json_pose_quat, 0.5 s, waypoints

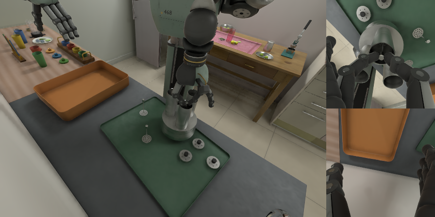R 436 -389 337, 0 0 -100, 0 100 0, 126, tips 0 -75 145, 23 74 147, 0 74 147, -23 74 147. L 460 149 219, -3 5 -100, 50 -86 -6, 6, tips 0 14 144, 23 -78 145, 0 -9 146, -23 -88 141. Base. Camera 852 187 560, -67 -21 -71, -36 93 7
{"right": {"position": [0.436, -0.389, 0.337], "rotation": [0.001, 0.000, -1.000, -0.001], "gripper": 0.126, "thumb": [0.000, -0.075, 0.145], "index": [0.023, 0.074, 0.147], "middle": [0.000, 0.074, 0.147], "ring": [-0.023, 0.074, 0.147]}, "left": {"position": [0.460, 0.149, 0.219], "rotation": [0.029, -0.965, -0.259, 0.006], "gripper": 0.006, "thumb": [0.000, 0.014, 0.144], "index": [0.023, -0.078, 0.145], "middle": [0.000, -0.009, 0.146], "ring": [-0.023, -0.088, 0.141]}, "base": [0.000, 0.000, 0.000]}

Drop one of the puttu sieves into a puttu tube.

{"left": {"position": [0.460, 0.149, 0.216], "rotation": [0.028, -0.965, -0.259, 0.005], "gripper": 0.000, "thumb": [0.000, 0.007, 0.142], "middle": [0.000, 0.001, 0.142], "ring": [-0.023, -0.089, 0.141]}}
